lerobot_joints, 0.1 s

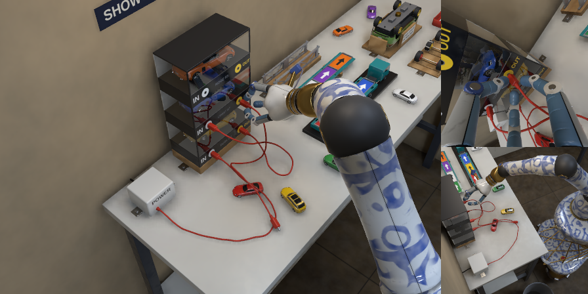R joints -4 37 -36 102 108 47 64, 696 -134 162, 82 20 -53, -52 -12 -85, 23, tips 0 -19 146, 18 10 147, -17 10 147. Torso joints 465. Base. Camera -7 395 955, 58 -35 -73, -57 -82 -6
{"j1.pos": -3.5, "j2.pos": 36.6, "j3.pos": -35.7, "j4.pos": 102.0, "j5.pos": 107.6, "j6.pos": 46.8, "j7.pos": 63.6, "grip.pos": 16, "thumb_x.pos": 0.0, "thumb_y.pos": -19.4, "thumb_z.pos": 146.5, "index_x.pos": 17.6, "index_y.pos": 10.0, "index_z.pos": 147.0, "middle_x.pos": -17.0, "middle_y.pos": 9.6, "middle_z.pos": 146.9, "t1.pos": 465.2, "forward.pos": 0.0, "left.pos": 0.0, "turn_left.pos": 0.0}

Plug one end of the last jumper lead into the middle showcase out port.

{"j1.pos": -3.6, "j2.pos": 36.9, "j3.pos": -35.6, "j4.pos": 101.8, "j5.pos": 108.1, "j6.pos": 46.6, "j7.pos": 63.0, "grip.pos": 9, "thumb_x.pos": 0.0, "thumb_y.pos": -15.2, "thumb_z.pos": 146.5, "index_x.pos": 12.4, "index_y.pos": 6.9, "index_z.pos": 147.0, "middle_x.pos": -12.0, "middle_y.pos": 6.6, "middle_z.pos": 146.9, "t1.pos": 465.2, "forward.pos": 0.1, "left.pos": 0.0, "turn_left.pos": 0.0}
